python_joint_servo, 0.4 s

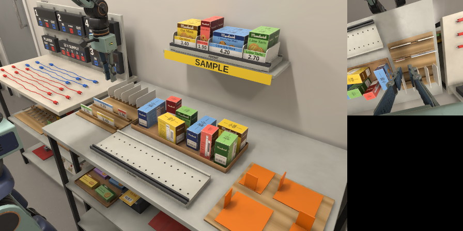R joints -1 32 5 98 -4 46 8, 557 40 223, 8 0 -100, 0 100 0, 22. Torso joints 437. Base. Camera -106 -822 665, 67 52 -52, 61 -79 -1
arm.servo_j([-0.018, 0.551, 0.081, 1.719, -0.069, 0.798, 0.135])
arm.gripper.move(0.022)
torso.move(0.437)
base.move(0.000, 0.000, 0.000)

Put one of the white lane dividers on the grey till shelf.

arm.servo_j([-0.173, 0.756, 0.066, 1.462, -0.096, 0.805, 0.285])
